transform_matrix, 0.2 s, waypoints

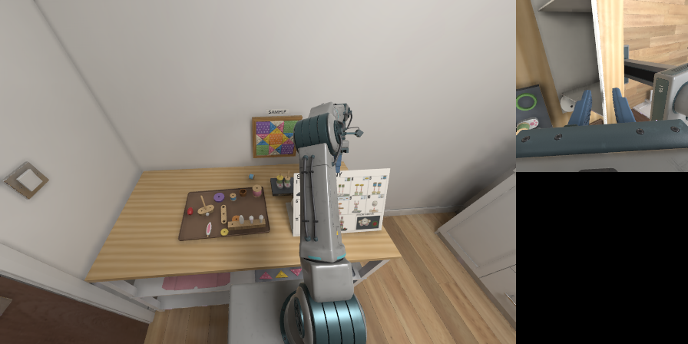R 545 -216 1033, -51 -1 -86, -86 0 51, 30. Base. Camera 5 145 1562, 71 -5 -70, -7 -100 0
matrix: 0.007 -0.862 -0.507 0.545 -1.000 -0.004 -0.006 -0.216 0.003 0.507 -0.862 1.033; gripper: 0.030
base: 0.000 0.000 0.000

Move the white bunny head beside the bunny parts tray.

matrix: 0.007 -0.870 -0.493 0.553 -1.000 0.005 -0.022 -0.210 0.022 0.493 -0.870 1.048
